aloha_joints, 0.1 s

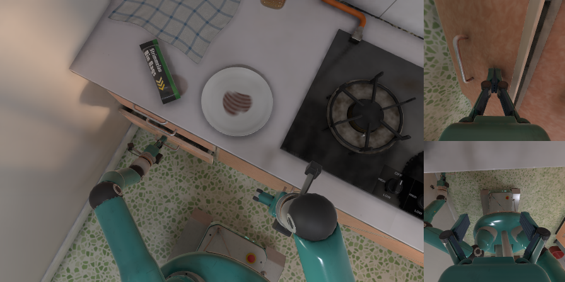R joints -45 39 56 -14 99 44, 434 64 912, 0 0 -100, 0 -100 0, 96. L joints 59 76 82 119 40 -90, 489 511 314, 79 0 -62, 62 0 79, 0. Torso joints 267. Camera 402 222 1614, 14 7 -99, 46 -89 0
[1.028, 1.318, 1.425, 2.076, 0.703, -1.573, 0.00, -0.779, 0.679, 0.981, -0.250, 1.728, 0.771, 1.00, 0.267]

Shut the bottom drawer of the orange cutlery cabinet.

[0.998, 1.333, 1.378, 2.077, 0.679, -1.540, 0.00, -0.779, 0.680, 0.979, -0.249, 1.729, 0.770, 1.00, 0.267]
